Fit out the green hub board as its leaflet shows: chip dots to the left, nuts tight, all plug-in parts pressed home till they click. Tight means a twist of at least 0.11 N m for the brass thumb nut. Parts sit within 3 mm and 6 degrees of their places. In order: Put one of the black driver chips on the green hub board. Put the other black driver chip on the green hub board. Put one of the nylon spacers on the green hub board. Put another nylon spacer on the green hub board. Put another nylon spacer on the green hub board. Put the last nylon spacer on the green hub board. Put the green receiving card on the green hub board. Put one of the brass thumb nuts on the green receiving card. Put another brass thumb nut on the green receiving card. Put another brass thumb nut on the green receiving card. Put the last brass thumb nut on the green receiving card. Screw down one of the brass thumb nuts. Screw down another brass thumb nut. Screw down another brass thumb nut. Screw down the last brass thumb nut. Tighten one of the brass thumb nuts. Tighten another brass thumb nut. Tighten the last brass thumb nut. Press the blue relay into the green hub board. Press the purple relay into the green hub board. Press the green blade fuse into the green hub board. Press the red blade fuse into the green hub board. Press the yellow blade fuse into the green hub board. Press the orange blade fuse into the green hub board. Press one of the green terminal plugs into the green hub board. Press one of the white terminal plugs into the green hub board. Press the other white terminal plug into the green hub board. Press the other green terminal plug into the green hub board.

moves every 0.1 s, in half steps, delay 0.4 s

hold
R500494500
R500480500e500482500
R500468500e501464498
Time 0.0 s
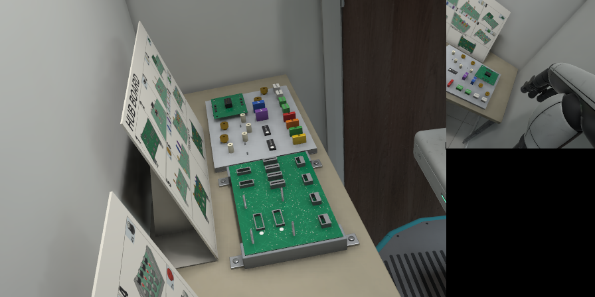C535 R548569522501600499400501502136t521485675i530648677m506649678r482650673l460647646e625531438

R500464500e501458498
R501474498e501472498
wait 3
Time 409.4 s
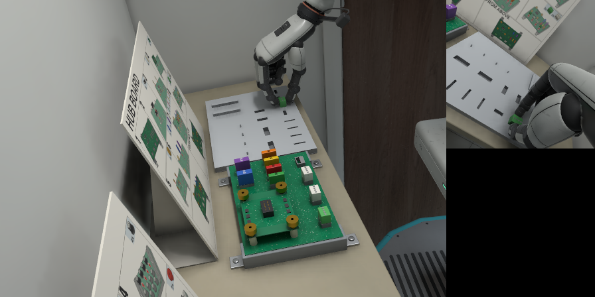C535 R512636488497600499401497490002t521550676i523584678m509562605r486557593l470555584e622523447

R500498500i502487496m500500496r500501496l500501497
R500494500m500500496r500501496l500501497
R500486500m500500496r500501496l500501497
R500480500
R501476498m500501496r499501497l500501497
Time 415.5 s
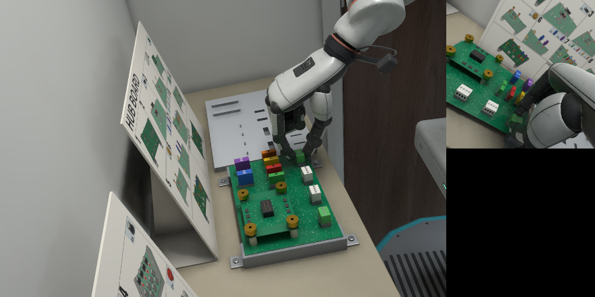C535 R514630423495600498400495494000t522551676i524582677m510564589r485561579l469559572e642526454

R500506500500498497500
R500500500
R500496500
R500494500
hold
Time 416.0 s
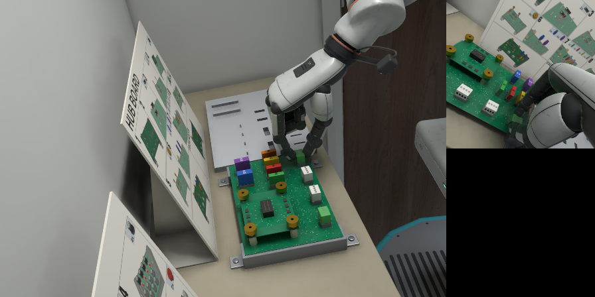C535 R514630423495600498400495493000t522551676i524582677m510564589r485561579l469559572e642526454

hold
Rt501514495i501486495
Rt500501500i500500501
Rt500499500i500501500
Rt500499500i500502500
Rt500499499
R502500501
hold
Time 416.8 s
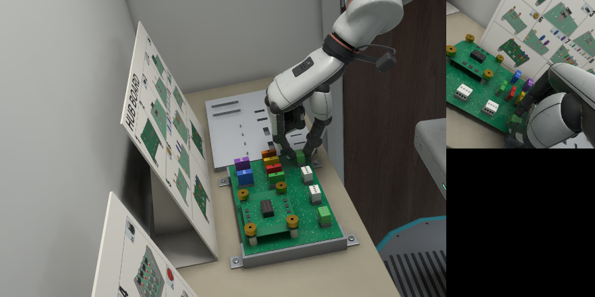C535 R514629423496600498400495493003t521550676i524583678m510564589r485561579l469559572e643526454

hold
hold
R502496501r501500500l499500500
R502488501
R502476501
R500478500
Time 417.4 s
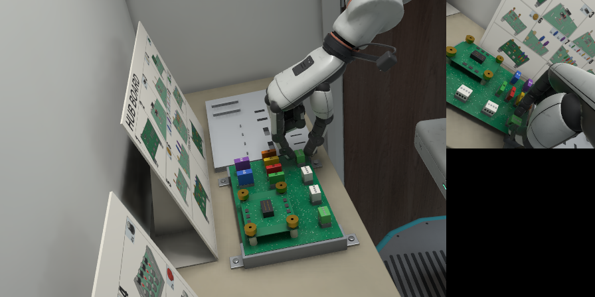C535 R514629423496600498400495493005t521548675i524585678m510564589r485561579l469559572e643527454

R500488500t500499501m500498504r500499502l501500502
Rt500498501i499501500m500499506r499499505l502496505
Ri499502500m500496508r499498505l502497508
Rm499500510r500497509l501499504
R500490503t500494500i498506500m499501507r500500506l501500503
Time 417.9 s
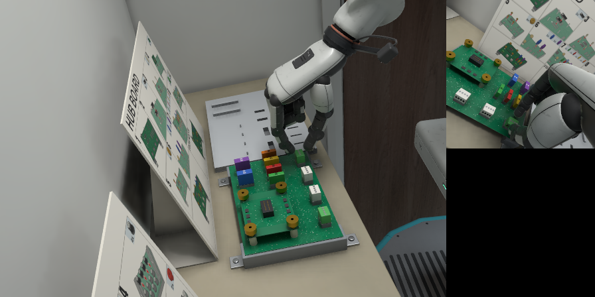C535 R514625423495600498400495493005t521548675i524585678m510564589r486561579l468559572e645527455

R502472504500500497500t500489500i498511500m499500505r500501505l500500502
R504456508502500491500t500484500i499516500m500500503r500500503
R508448512504498485500t500482500i499518500m500500503l500500502
R510448513502496481500i500513500m500501503r500499502l501500502
R510452513502496481500r500499502l501500502
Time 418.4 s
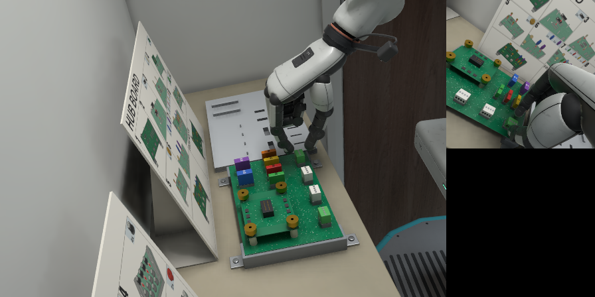C535 R515624423496600498400496493011t521544676i522589678m509562601r486558590l469556579e645527455

R507464511504496483500l501500502
R505474509503498487500l500500502
R504484508502498491500l500499502
hold
hold
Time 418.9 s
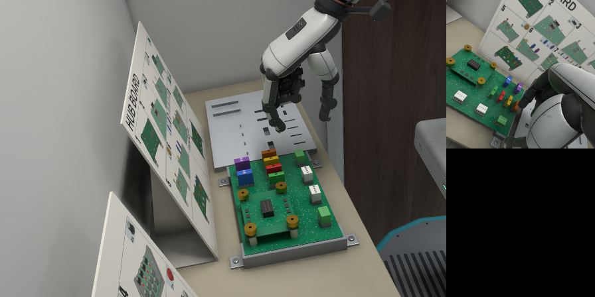C535 R518611426509600500401509491040t521524676i522609678m509562605r486557593l470556583e644527453

R500500500
hold
hold
hold
hold
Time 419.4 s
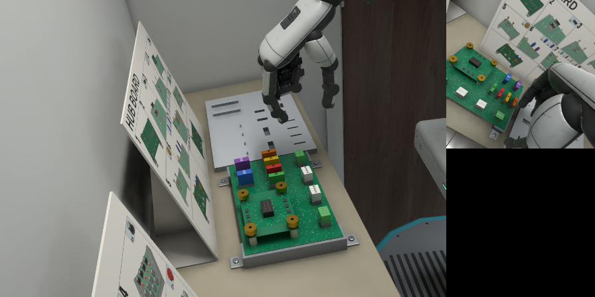C535 R518608427514599501402514490041t521523676i522609678m509562605r486557594l469555585e643526453

hold
hold
hold
hold
hold
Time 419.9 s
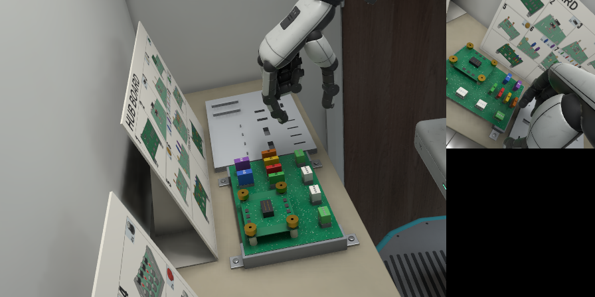C535 R518608427514599501402514490041t521523676i522609678m509562605r486557594l469555585e643526453

hold
hold
hold
hold
hold
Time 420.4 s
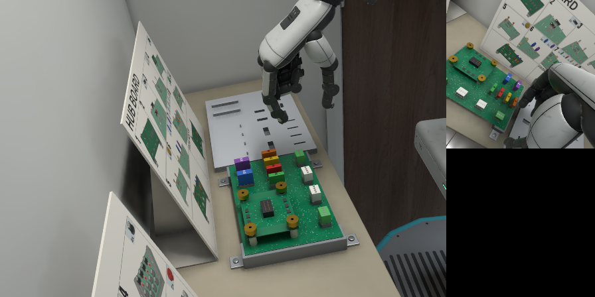C535 R518608427514599501402514490041t521523676i522609678m509562605r486557594l469555585e643526453

done
